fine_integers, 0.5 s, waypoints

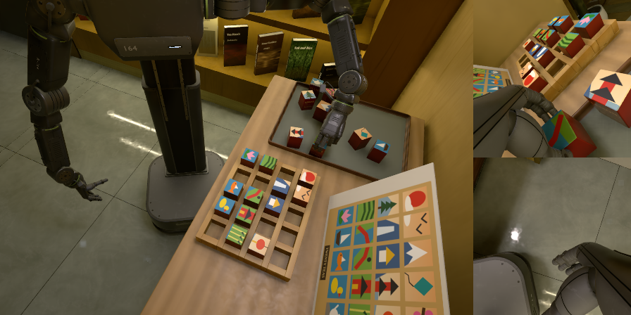R 179 -331 549, -40 68 -61, 43 -45 -78, 81, tips 13 -10 103, 18 89 104, 3 90 105, -11 90 102, -24 88 86. L 291 489 916, 0 0 -100, -81 59 0, 43, tips 12 -11 105, 20 -68 106, 5 -67 105, -9 -34 55, -18 -33 50. Base. Camera 818 113 1608, -58 11 -81, 13 99 4
17925,-33095,54947,-21133,-7366,2151,8060,1255,-1040,10327,1775,8904,10425,331,8965,10527,-1055,8995,10216,-2368,8787,8574,29079,48948,91576,-14276,27964,17,4346,1246,-1119,10458,2011,-6785,10569,535,-6664,10549,-874,-3415,5504,-1819,-3281,4983,0,0,0

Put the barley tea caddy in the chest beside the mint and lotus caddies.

17928,-33087,54949,-21128,-7363,2154,8060,1252,-1034,10330,1776,8898,10428,329,8961,10529,-1056,8989,10218,-2368,8783,8577,29249,48605,94992,-13971,28126,15,2471,1353,-2849,10217,1908,-5883,10466,536,-5755,10369,-874,-3415,5304,-1719,-3281,4783,-5,5,-1
